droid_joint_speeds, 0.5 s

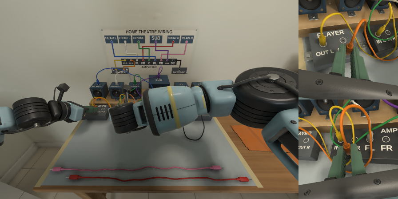R joints 134 0 -108 93 -138 68 98, 607 111 89, 80 20 -57, 23 -97 -1, 11. L joints 129 67 -104 116 -126 34 44, 611 264 88, 73 -36 -58, -43 -90 1, 11. Torso joints 311. Base. Head 0 37. Camera 231 0 426, 80 0 -60, 0 -100 0

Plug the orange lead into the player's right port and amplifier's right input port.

[-0.04, -0.04, 0.00, -0.23, 0.03, -0.13, -0.14, 1.00, -0.01, -0.20, -0.04, -0.28, -0.01, -0.13, 0.01, 1.00, 0.000, 0.000, 0.000, 0.000, 0.00, 0.00]
